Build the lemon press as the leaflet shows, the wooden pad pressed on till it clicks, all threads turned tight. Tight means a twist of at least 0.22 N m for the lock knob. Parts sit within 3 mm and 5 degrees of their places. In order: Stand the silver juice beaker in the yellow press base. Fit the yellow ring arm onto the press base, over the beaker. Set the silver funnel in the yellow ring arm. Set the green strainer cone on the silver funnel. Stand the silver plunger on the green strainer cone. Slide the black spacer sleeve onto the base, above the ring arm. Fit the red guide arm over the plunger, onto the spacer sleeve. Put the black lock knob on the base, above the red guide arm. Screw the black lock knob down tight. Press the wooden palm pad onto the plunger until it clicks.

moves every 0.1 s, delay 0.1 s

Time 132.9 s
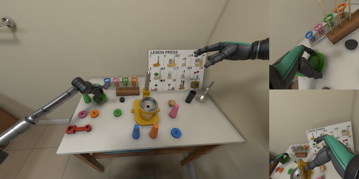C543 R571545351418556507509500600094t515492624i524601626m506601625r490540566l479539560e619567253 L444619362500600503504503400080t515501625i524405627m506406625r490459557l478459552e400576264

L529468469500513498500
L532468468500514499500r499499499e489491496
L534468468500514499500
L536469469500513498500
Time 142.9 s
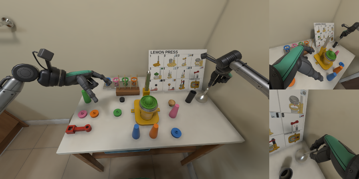C543 R619595370500600501582500558009t515534625i524556626m506559625r490540566l479539560e614558271 L467570327571567481474500404095t515508624i523398625m506398625r490459566l479461560e389576246

Rt500506498i499496499m500498499
Rt501513496i498495498m500495497r500500497l500500497
Rm500496497l501500497
R500499499i498494498m500495498r500500497
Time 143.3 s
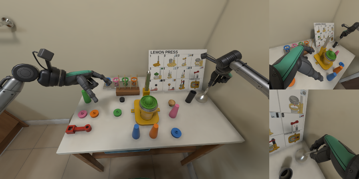C543 R619595370500600501582500558006t515535624i524553626m506558625r490540565l479539559e614558271 L467570327571567481474500404095t515508624i523398625m506398625r490459566l479461560e389576246

R500496499r500500497l501501498
R500491500m499494498r500500497l501500498
R500482500m499493497l500500498
R500476500t502513495i498493497r500500497l500500498e501491503
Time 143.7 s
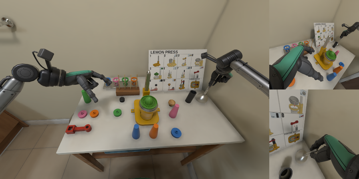C543 R619594370500600501582500557005t515536624i524554626m506558626r490540561l479540556e614558271 L467570327571567480474500404095t515508624i523398625m506398625r490459566l479461560e389576246

R500476500t502514495i498492497m500492496l500500498e501490503
R500482500t502516495r500501497l500501498
R500490500t502515495l500501498
hold
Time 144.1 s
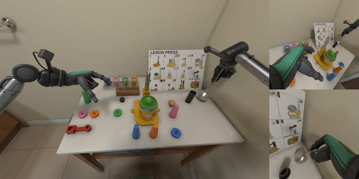C543 R619586370500600501582500558004t515536624i524553626m506558625r490540558l479540553e615555273 L467570327571567481474500404095t515508624i523398625m506398625r490459566l479461560e389576246

Rr499501499l500501499
hold
R499497500
R497491501500499500500r500502499l500500499
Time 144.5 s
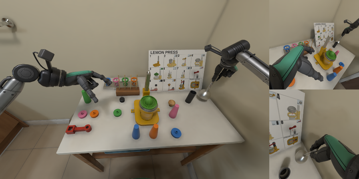C543 R619585370500600501582500557004t515536624i524553626m506558625r490541557l478542552e615555273 L467570327571567480474500404095t515508624i523398625m506398625r490459566l479461560e389576246

R495482504500498500500
R488469506500496500500
R481458507501494500500
R472454504501492500500
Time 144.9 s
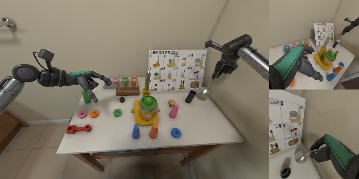C543 R617579372500600501580500560004t515536624i524553626m506558625r490543556l478542551e613553275 L467570327571567480474500404095t515508624i523398625m506398625r490459566l479461560e389576246

R466455499500491500500
R460459494500490499500
R457463490500490499500
R454469486500490500500
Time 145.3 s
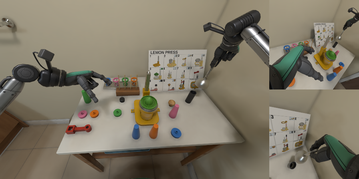C543 R604561372500600502572499569004t515536624i524553626m506558625r490543556l478542551e610550280 L467570327571567480474500404095t515508624i523398625m506398625r490459566l479461560e389576246

R452472483501489501500e496494506
R451476480501489500500e496495506
R451479479500489500500e494495508
R450483478500488500500e495491507
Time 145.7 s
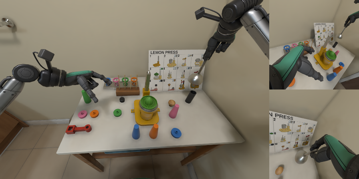C543 R585550365500600503561497579004t515536624i524553626m506558625r490543556l478542551e608548283 L467570327571567480474500404095t515508624i523398625m506398625r490459566l479461560e389576246

R449484477500488500500e499482504
R449486476500488500500e501477503
R449489475500487500500e500476503
R449492475500486501500e498476503
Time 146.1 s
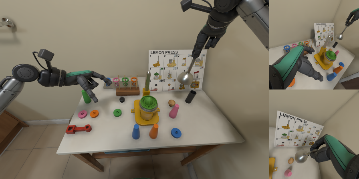C543 R564544355501600503547496588004t515536624i524553626m506558625r490543556l478542551e607542285 L467570327571567480474500404095t515508624i523398625m506398625r490459566l479461560e389576246

R448493475500486501500m499491496e496475504
R448497474500486501500e494476505
R448499473500485500500e492477506
R449502474500484500500e489483508
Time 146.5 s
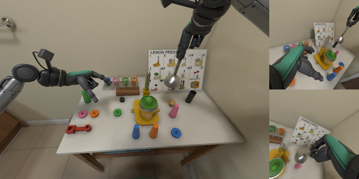C543 R544541345501600504529496595004t515537624i523553626m505558625r490543556l478542551e606532287 L467570327571567480474500404095t515508624i523398625m506398625r490459566l479461560e389576246

R450506475500484500500
R457512478500485501500
R466516482500488501500
R479520490500492501500
